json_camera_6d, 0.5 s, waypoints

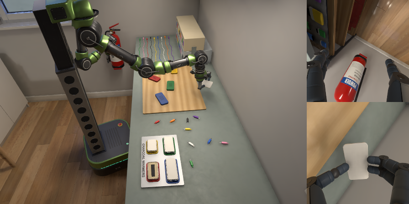R 369 -132 1398, 49 37 79, 47 -87 12, 37, tips 0 -27 129, 12 27 131, -12 27 131. L -376 -427 1932, 23 35 91, -87 49 3, 126, tips 0 75 145, 12 -74 147, -12 -74 147. Base. Camera 1813, -6 -74 -67
{"right": {"position": [0.369, -0.132, 1.398], "rotation": [-0.733, -0.314, 0.603, 0.470, -0.875, 0.116], "gripper": 0.037, "thumb": [0.000, -0.027, 0.129], "index": [0.012, 0.027, 0.131], "middle": [-0.012, 0.027, 0.131]}, "left": {"position": [-0.376, -0.427, 1.932], "rotation": [0.431, 0.801, -0.415, -0.873, 0.486, 0.030], "gripper": 0.126, "thumb": [0.000, 0.075, 0.145], "index": [0.012, -0.074, 0.147], "middle": [-0.012, -0.074, 0.147]}, "base": [0.000, 0.000, 0.000]}

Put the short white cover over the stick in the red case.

{"right": {"position": [0.358, -0.016, 1.269], "rotation": [-0.037, -0.671, 0.740, 0.791, -0.472, -0.388], "gripper": 0.022, "thumb": [0.000, -0.007, 0.118], "index": [0.012, 0.011, 0.124], "middle": [-0.012, 0.011, 0.124]}, "left": {"position": [-0.376, -0.427, 1.932], "rotation": [0.432, 0.802, -0.414, -0.874, 0.486, 0.030], "gripper": 0.126, "thumb": [0.000, 0.075, 0.145], "index": [0.012, -0.074, 0.147], "middle": [-0.012, -0.074, 0.147]}, "base": [0.000, 0.000, 0.000]}
